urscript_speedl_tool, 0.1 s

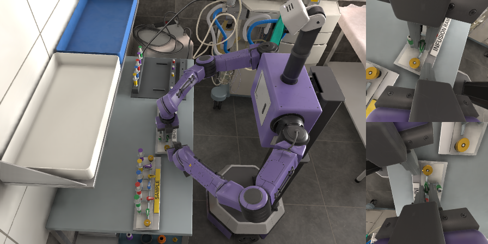R -31 1095 805, -1 100 0, -97 -1 -24, 13. L 3 1129 758, -20 69 69, 96 1 27, 0. Camera 1159, 3 78 63, 100 -4 0

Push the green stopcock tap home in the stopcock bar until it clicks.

speedl(in_tool([-0.001, -0.002, -0.007, 0.02, -0.03, 0.54]), a=5) # right
rq_move(254) # right
speedl(in_tool([0.000, 0.000, 0.000, 0.00, 0.00, 0.00]), a=5) # left
rq_move(255) # left
